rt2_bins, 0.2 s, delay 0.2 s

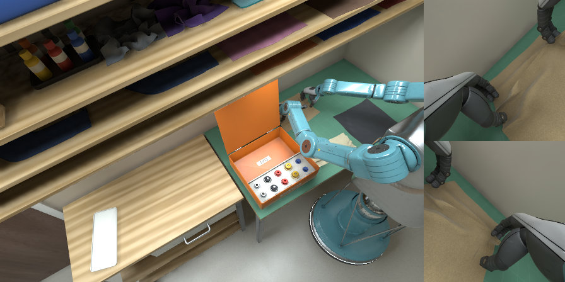R 622 -66 34, -1 0 -100, 100 -3 -1, 52, tips 15 13 124, 21 80 125, 4 80 126. L 629 131 29, -1 0 -100, -100 3 1, 37, tips 15 -20 124, 21 -72 125, 4 -73 125. Base. Camera -42 746 1178, 54 -14 -83, -47 -87 -16

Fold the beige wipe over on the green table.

0 128 128 128 128 128 128 117 128 128 128 127 128 128 128 128 128 128 128 127 126 126 126 206 129 120 126 128 134 126 128 131 127 128 128 128
